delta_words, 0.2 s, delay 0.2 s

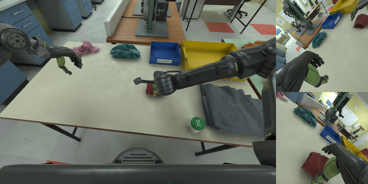R 98 465 380, 1 98 17, 13 -17 98, 96, tips 15 -9 124, 21 103 125, 4 103 125, -13 104 122, -28 102 104. L -312 363 401, 0 100 0, -53 0 -85, 40, tips 15 -20 124, 21 -74 125, 4 -74 125, -13 -75 122, -27 -77 109. Base. Head 0 54. Camera 515, 0 81 59, 100 0 0

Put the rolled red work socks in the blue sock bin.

R down 24 away 1t500500501i500500500m500500501r500500500l500499501 L down 1 tipaway 0 open 1t500500500m500500500l500500500 B500500500
